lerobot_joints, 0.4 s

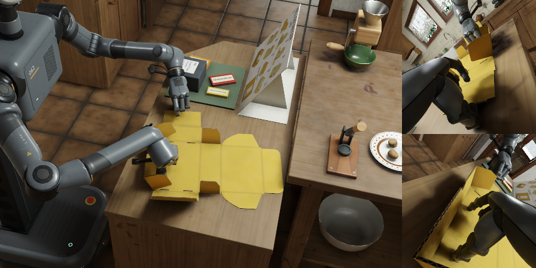R joints 53 51 -56 97 99 -62 -57, 555 -78 817, 8 2 -100, -16 99 1, 60, tips 16 -5 123, 28 99 125, 6 44 73, -13 40 66. L joints 4 38 -4 111 82 -65 -49, 528 196 816, 18 -34 -92, -42 82 -39, 29, tips 17 -15 108, 27 -76 109, 6 -44 75, -13 -40 67. Torso joints 595. Base. Camera 861 -1195 2179, -12 69 -72, 98 21 4
{"right_j1.pos": 52.6, "right_j2.pos": 51.3, "right_j3.pos": -56.3, "right_j4.pos": 96.7, "right_j5.pos": 99.2, "right_j6.pos": -62.0, "right_j7.pos": -56.9, "right_grip.pos": 63, "right_thumb_x.pos": 16.3, "right_thumb_y.pos": -5.3, "right_thumb_z.pos": 123.3, "right_index_x.pos": 28.4, "right_index_y.pos": 99.3, "right_index_z.pos": 125.2, "right_middle_x.pos": 5.6, "right_middle_y.pos": 43.6, "right_middle_z.pos": 72.9, "right_ring_x.pos": -13.1, "right_ring_y.pos": 40.1, "right_ring_z.pos": 65.6, "left_j1.pos": 3.6, "left_j2.pos": 37.5, "left_j3.pos": -3.6, "left_j4.pos": 111.5, "left_j5.pos": 82.4, "left_j6.pos": -65.0, "left_j7.pos": -48.5, "left_grip.pos": 30, "left_thumb_x.pos": 17.0, "left_thumb_y.pos": -14.9, "left_thumb_z.pos": 108.5, "left_index_x.pos": 26.7, "left_index_y.pos": -76.1, "left_index_z.pos": 109.0, "left_middle_x.pos": 5.6, "left_middle_y.pos": -43.9, "left_middle_z.pos": 75.1, "left_ring_x.pos": -13.1, "left_ring_y.pos": -40.1, "left_ring_z.pos": 66.6, "t1.pos": 595.2, "forward.pos": 0.0, "left.pos": 0.0, "turn_left.pos": 0.0}

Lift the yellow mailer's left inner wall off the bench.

{"right_j1.pos": 52.4, "right_j2.pos": 50.7, "right_j3.pos": -57.3, "right_j4.pos": 96.0, "right_j5.pos": 98.4, "right_j6.pos": -62.0, "right_j7.pos": -57.3, "right_grip.pos": 62, "right_thumb_x.pos": 17.1, "right_thumb_y.pos": -5.2, "right_thumb_z.pos": 123.4, "right_index_x.pos": 28.2, "right_index_y.pos": 98.0, "right_index_z.pos": 125.8, "right_middle_x.pos": 5.6, "right_middle_y.pos": 43.6, "right_middle_z.pos": 73.1, "right_ring_x.pos": -13.2, "right_ring_y.pos": 40.0, "right_ring_z.pos": 65.3, "left_j1.pos": 5.4, "left_j2.pos": 37.6, "left_j3.pos": -4.6, "left_j4.pos": 114.0, "left_j5.pos": 80.8, "left_j6.pos": -64.9, "left_j7.pos": -43.9, "left_grip.pos": 26, "left_thumb_x.pos": 19.0, "left_thumb_y.pos": -18.9, "left_thumb_z.pos": 107.5, "left_index_x.pos": 27.0, "left_index_y.pos": -76.4, "left_index_z.pos": 109.1, "left_middle_x.pos": 5.6, "left_middle_y.pos": -43.9, "left_middle_z.pos": 75.2, "left_ring_x.pos": -13.2, "left_ring_y.pos": -40.0, "left_ring_z.pos": 66.7, "t1.pos": 594.6, "forward.pos": 0.0, "left.pos": 0.0, "turn_left.pos": 0.0}
